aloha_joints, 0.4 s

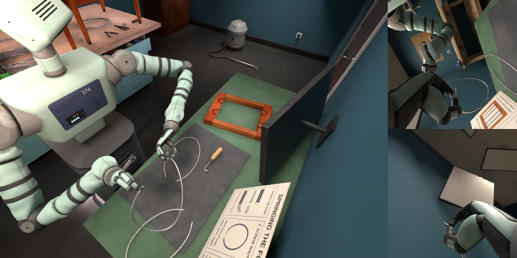R joints 29 25 -42 124 -53 -72 111, 500 -99 360, 99 9 -9, 11 -26 96, 0, tips 15 32 91, 16 43 92, 6 38 52. L joints 40 66 -56 128 0 -7 0, 438 76 224, 84 -41 -36, 35 91 -23, 0, tips 15 -31 91, 16 -44 93, 6 -38 52. Torso joints 262. Base. Camera 720 -182 834, -37 54 -76, 82 58 1
[0.692, 1.157, -0.979, 2.241, -0.006, -0.116, 0.004, 0.00, 0.015, -0.031, 0.091, 0.016, -0.044, 0.093, 0.006, -0.038, 0.052, 0.502, 0.439, -0.729, 2.166, -0.921, -1.264, 1.938, 0.00, 0.015, 0.032, 0.091, 0.016, 0.043, 0.092, 0.006, 0.038, 0.052, 0.262, 0.000, 0.000, 0.000]

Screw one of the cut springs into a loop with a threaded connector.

[0.778, 1.062, -1.052, 2.279, 0.231, -0.483, 0.193, 0.01, 0.017, -0.048, 0.080, 0.020, -0.027, 0.079, 0.006, -0.038, 0.053, 0.471, 0.543, -0.728, 2.200, -0.883, -1.224, 1.959, 0.00, 0.014, 0.043, 0.086, 0.019, 0.029, 0.081, 0.006, 0.038, 0.053, 0.262, 0.000, 0.000, 0.000]
